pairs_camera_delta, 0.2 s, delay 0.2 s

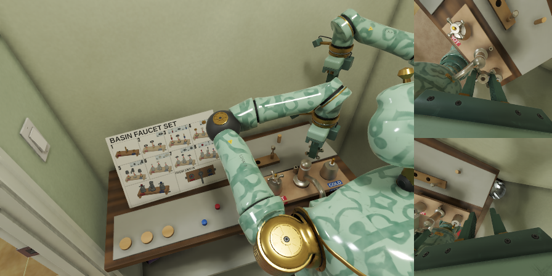R 442 -189 895, 11 71 70, 65 -59 49, 32. L 340 40 789, 9 72 69, 59 -60 54, 29. Base. Camera 1675, -10 -71 -70

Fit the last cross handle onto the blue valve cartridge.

R: position x=+0 y=+0 z=+0 | L: position x=+81 y=-2 z=+18 rotation rx=-0.3 ry=-3.1 rz=-3.5 grip=-10
